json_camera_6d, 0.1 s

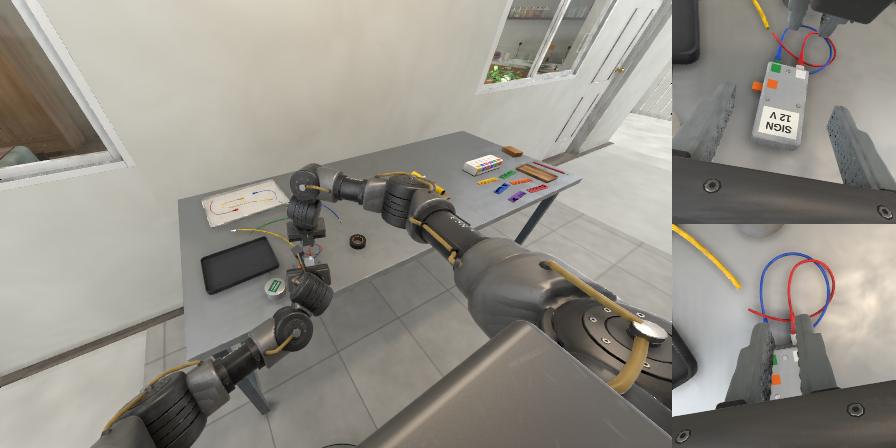R -95 64 804, -7 49 87, 98 -13 15, 18. L -88 130 730, -17 -11 98, 98 -13 15, 69. Camera 645, 0 -76 -65
{"right": {"position": [-0.095, 0.064, 0.804], "rotation": [-0.185, -0.862, 0.472, 0.980, -0.129, 0.150], "gripper": 0.018}, "left": {"position": [-0.088, 0.130, 0.730], "rotation": [-0.112, -0.985, -0.132, 0.979, -0.132, 0.154], "gripper": 0.069}}

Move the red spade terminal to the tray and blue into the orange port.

{"right": {"position": [-0.095, 0.064, 0.804], "rotation": [-0.185, -0.862, 0.472, 0.980, -0.129, 0.150], "gripper": 0.018}, "left": {"position": [-0.088, 0.130, 0.730], "rotation": [-0.112, -0.985, -0.129, 0.980, -0.131, 0.151], "gripper": 0.069}}
